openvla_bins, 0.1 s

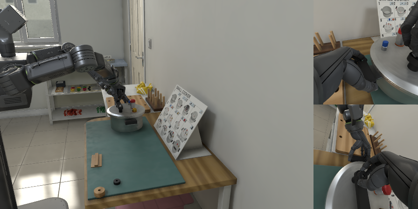R -229 -32 1475, 0 95 32, 35 -30 89, 18, tips 13 23 104, 21 53 106, 4 54 105, -8 33 49, -18 33 44. L -214 9 1584, 18 93 -33, -96 9 -26, 60, tips 13 -3 104, 18 -76 105, 3 -76 105, -11 -76 102, -23 -77 91. Base. Camera 624, 0 -94 -33

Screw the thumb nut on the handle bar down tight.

128 129 128 128 157 137 9 128 125 130 128 130 129 128 128 128 128 128 128 128 129 127 128 128 128 128 128 128 144 128 128 128 128 128 128 129 128 128 128 128 128 128 128 128 128 128 128
